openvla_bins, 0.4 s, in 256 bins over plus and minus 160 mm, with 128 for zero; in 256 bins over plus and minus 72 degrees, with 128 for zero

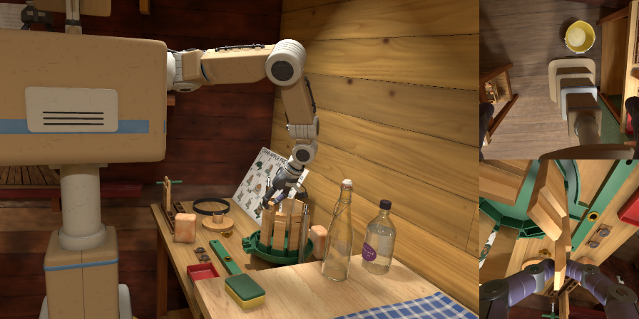R 98 147 1228, -38 74 56, -76 9 -64, 4, tips 0 -10 145, 0 10 146. L -658 -348 1258, -6 97 25, 94 -3 34, 126, tips 0 75 146, 0 -74 147. Base. Camera 1476, 6 -97 -25

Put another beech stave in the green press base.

127 136 130 128 128 127 0 128 128 128 128 128 128 128 128 128 128 128 128 255 128 128 128 128 128 128 128 128 128
